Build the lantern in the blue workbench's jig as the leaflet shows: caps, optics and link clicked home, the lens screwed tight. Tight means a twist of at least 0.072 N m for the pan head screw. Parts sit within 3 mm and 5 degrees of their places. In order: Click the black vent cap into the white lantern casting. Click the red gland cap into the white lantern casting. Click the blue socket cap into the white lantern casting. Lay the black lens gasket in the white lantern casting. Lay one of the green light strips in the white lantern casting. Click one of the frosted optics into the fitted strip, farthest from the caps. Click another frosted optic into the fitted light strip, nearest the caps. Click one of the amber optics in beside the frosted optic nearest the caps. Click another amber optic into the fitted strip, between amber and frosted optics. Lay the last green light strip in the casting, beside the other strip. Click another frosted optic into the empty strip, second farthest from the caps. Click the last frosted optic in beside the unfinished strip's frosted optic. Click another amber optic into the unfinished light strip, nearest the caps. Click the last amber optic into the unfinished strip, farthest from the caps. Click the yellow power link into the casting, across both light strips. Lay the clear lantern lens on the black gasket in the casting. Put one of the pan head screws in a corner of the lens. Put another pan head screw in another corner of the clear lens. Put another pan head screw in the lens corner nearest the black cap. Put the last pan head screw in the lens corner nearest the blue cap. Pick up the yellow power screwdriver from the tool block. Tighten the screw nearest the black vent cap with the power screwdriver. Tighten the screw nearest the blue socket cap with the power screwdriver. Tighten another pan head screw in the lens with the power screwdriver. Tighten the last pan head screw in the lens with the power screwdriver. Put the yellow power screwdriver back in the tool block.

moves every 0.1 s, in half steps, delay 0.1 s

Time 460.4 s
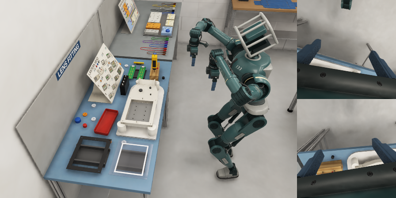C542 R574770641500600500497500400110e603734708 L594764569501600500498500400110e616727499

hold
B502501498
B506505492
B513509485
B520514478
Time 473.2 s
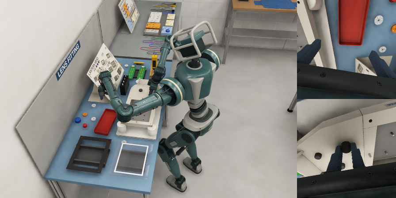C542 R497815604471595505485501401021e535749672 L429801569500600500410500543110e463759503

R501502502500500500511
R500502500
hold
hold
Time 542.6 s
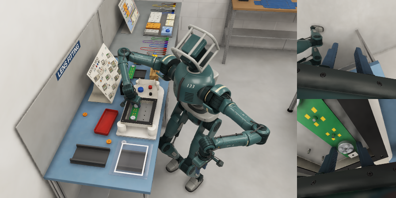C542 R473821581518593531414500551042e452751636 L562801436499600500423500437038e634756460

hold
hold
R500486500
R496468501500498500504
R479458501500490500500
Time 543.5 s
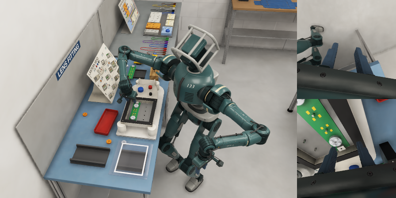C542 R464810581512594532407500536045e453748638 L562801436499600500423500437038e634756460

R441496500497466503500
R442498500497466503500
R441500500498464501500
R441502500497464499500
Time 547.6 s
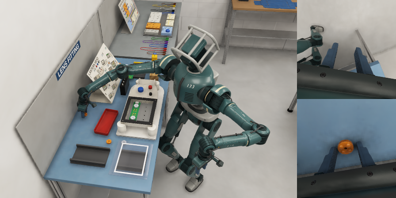C542 R378839577485599503484500401045e449770613 L562801436499600500423500437038e634756460

R500502500500498500460
R501502502500500500460
R499502503500502500466
hold
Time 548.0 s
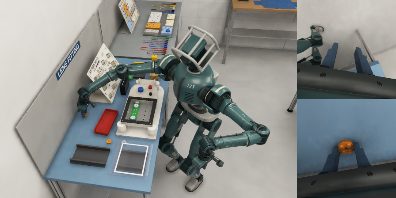C542 R378839577485599502485500401033e449770613 L563801436499600500423500437038e634756460

R500502500
hold
hold
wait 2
R500486500
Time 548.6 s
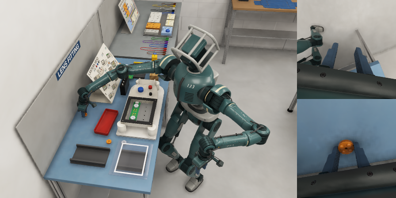C542 R378839577485599502484500401033e449770613 L563801436499600500423500437038e634756460

R504468501
R523454498500508500500
R545450496500520500500e499454556 Le500502500
R561456497500528500500e504454556
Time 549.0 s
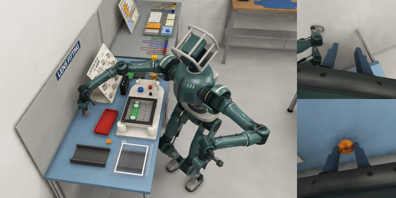C542 R381832577484599503479500402033e449766618 L562801436499600500422500437038e634756460

R565466498500532500500
R567470497499536498500
R566470495499538498500
R566472495499536498500
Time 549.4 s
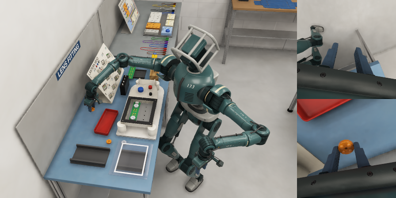C542 R396824576485599507455500411033e450757629 L562801436499600500423500437038e634756460

R569474496500536500500
R571476495500538500500
R571478495499538498500
R569478496499536498500
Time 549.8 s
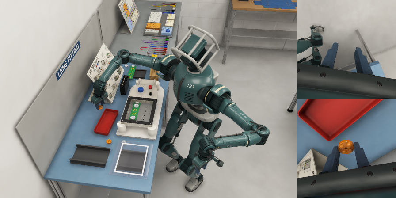C542 R411818575487599511432499427033e452754635 L562801436499600500423500437038e634756460

R571480495499536498500
R571480495499536498500
R571482495499536498500
R572482493500536500500e503486503
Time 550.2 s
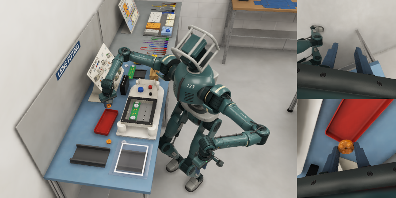C542 R427814575491599513415499448033e453752639 L562801436499600500422500437038e634756460

R573484495500538500500e503486503
R573486495499536498500e503488501
R573488495499536498500
R573490495499536498500
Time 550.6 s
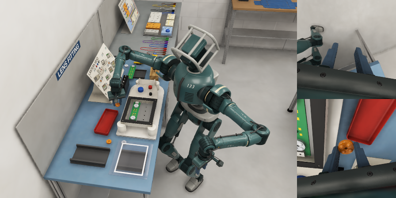C542 R443810574495599515404499474033e454749640 L562801436499600500422500437038e634756460

R574492494499538498500
R574494494500538500500
R572500493502536499500
R570514494499532498500
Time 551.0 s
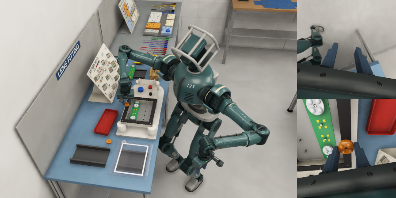C542 R460809572499599516400499502033e454748639 L562801436499600500422500437038e634756460

R562526494499528498500
R539536496500516500500
R516538498
R504524501
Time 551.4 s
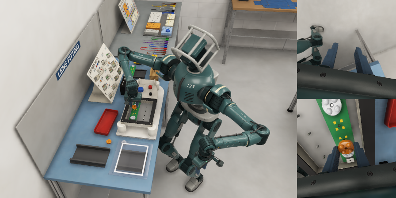C542 R471815571502599516402499518033e453749635 L563801436499600500423500437038e634756460

Re501494502
hold
hold
hold
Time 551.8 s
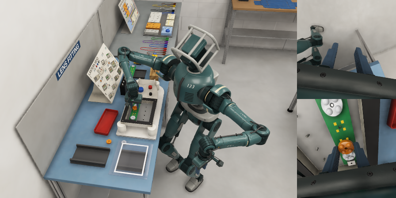C542 R471817572502599516402499518033e453749635 L563801436499600500423500437038e634756460

R499506498
R501510497
hold
R502502499
R502504499
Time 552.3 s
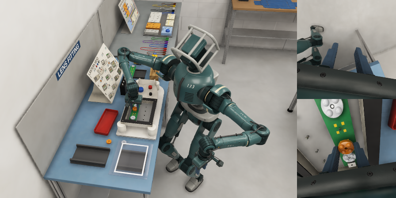C542 R471818571502599516402499518033e452749634 L562801436499600500423500437038e634756460

R500508500
R500512500
R500514500
R500516500
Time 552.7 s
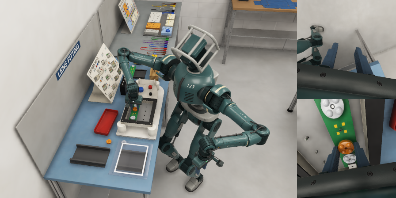C542 R472820571502599516402499518033e452750634 L562801436499600500422500437038e634756460

R500516500
hold
hold
R498510501
R498504501
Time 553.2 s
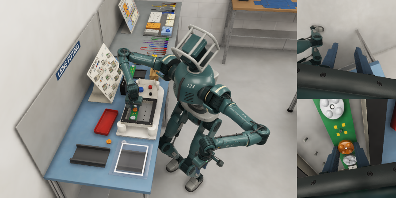C542 R472821571502599516402499518033e452751634 L563801436499600500422500437038e634756460

R498502501
R500500500
hold
R500498500
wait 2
R498500501
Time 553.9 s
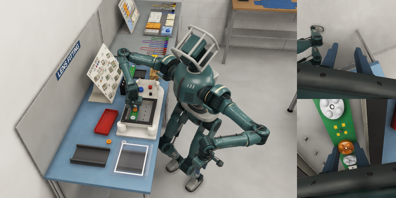C542 R472821571503599516402500518033e452751634 L562801436499600500423500437038e634756460

R498502501500500500514
R498504501500500500508
hold
R502502499
hold
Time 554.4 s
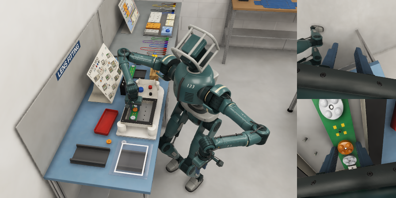C542 R471821571503599516402500518041e452751634 L562801436499600500422500437038e634756460

hold
hold
R500478500
R500452500
R500428500
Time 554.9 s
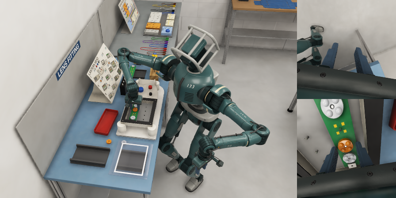C542 R471818571503599516402500518041e452750634 L562801436500600500422500437038e634756460

R500418500
R500430500
R500452500e507476502
R500476500
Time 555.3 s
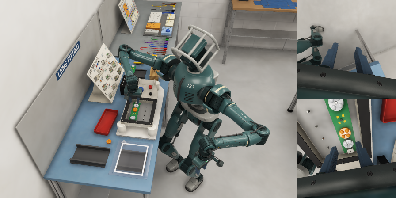C542 R471802571503599515402500518041e454745636 L562801436499600500423500437038e634756460

hold
R500500500
hold
B500500499
B497496492
B492490479
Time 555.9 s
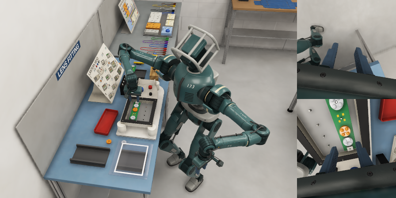C542 R471800571503599516402500518041e454743636 L562801436499600500422500437038e634756460

B486483464
B481477452
B477472443
R501500502 B475470437
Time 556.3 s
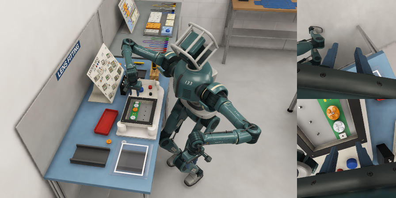C542 R471800590504599516404500528041e461743657 L548801447499600500416500445038e621756463

B475470435
B475470436
B477473442
B481477451
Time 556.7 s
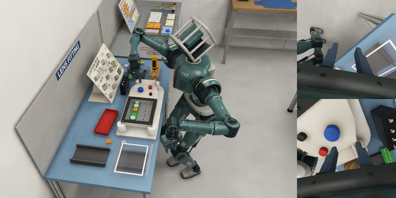C542 R476800628507599514411500546041e479743695 L522801472500600500407500463038e598756474

B486483463
B491489476
hold
hold
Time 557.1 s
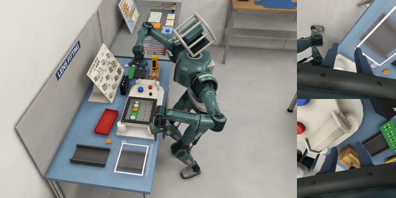C542 R482800650509599513418500557041e493743716 L510801490500600500403500474038e585756482

hold
hold
hold
hold
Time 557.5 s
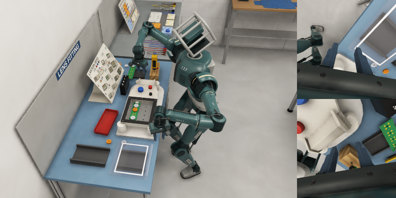C542 R482800650509599513418500557041e493743716 L510801489500600500403500474038e585756482

hold
R500484500
R496470506500498500504
R479468531498492501500
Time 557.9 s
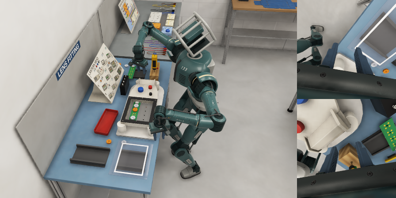C542 R482799650509599513418500557041e493742716 L510801489500600500403500474038e585756482

R460474559498484501500
R450484578498474501500
R445492582497468503500
R445496582497466503500
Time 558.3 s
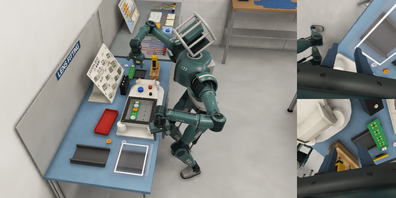C542 R475793661507599512411500546045e499745724 L510801489500600500403500474038e585756482

R445496582496464501500e536518534
R444498580496464501500
R445500582498464501500
R445504582498464501500
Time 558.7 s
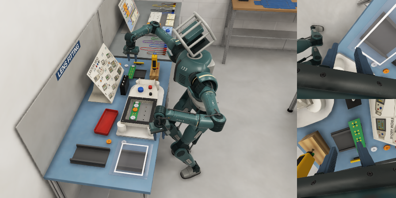C542 R462792679503599510402501521045e507750732 L510801489500600500403500474038e585756482

R445504582496464501500
R447506581496464501500
R446510579496464501500
R446512579496466501500
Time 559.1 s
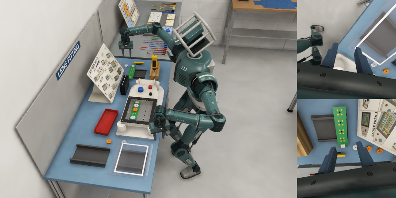C542 R450793698500600507400501494045e511754735 L510801489500600500403500474038e585756482

R446516579497464499500
R448520579497464499500e488494491
R446524575497464499500
R448532574496464499500
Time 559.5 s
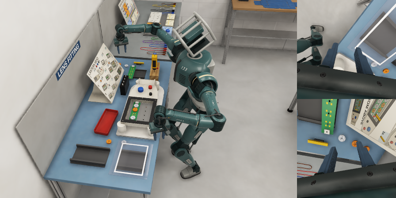C542 R438797715500600503406501467045e510754734 L510801489500600500403500474038e585756482

R453544568497466499500
R462556554498472501500
R473566537498478501500
R485568518
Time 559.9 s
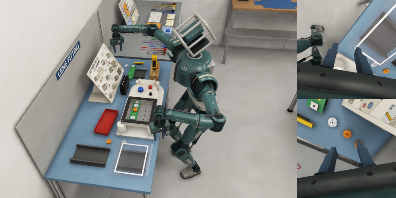C542 R428806730501600500416500445045e503755730 L510801489500600500403500474038e585756482

R493564505
R498560501
R500558500
R500552500
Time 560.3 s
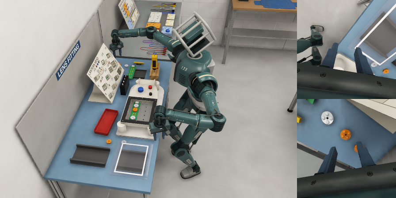C542 R426820733501600500419500441045e501760728 L510801489500600500403500474038e585756482

R500542500
R502526499
hold
R500500500
